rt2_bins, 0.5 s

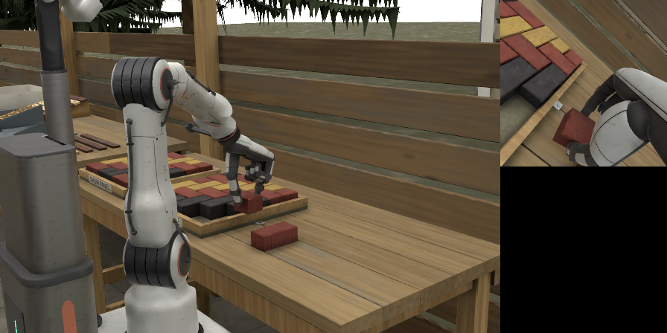R 491 282 118, 0 -1 -100, 99 15 0, 31, tips 21 31 177, 22 104 178, 9 64 89, -14 60 80, -31 60 72. Base. Camera -478 -1096 630, 56 79 -25, 81 -59 -3

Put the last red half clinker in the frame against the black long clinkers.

0 105 205 125 127 127 105 224 128 128 128 128 128 128 128 128 128 128 128 128 128 128 128 128 128 128
